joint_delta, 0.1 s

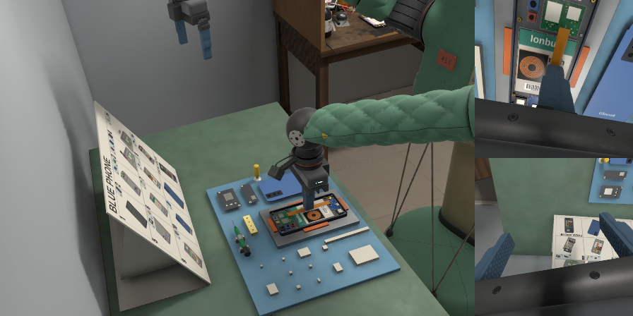R joints 129 47 -110 93 -64 97 -137, 780 -300 344, 0 0 -100, 0 100 0, 110. L joints 116 29 -120 108 106 -68 55, 724 48 43, 1 0 -100, -26 -96 -1, 0. Torso joints 540. Camera 1265 716 829, -39 -70 -60, -83 55 -10

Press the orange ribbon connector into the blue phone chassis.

R499499500498500500499500 L495499497499497503500500 T499
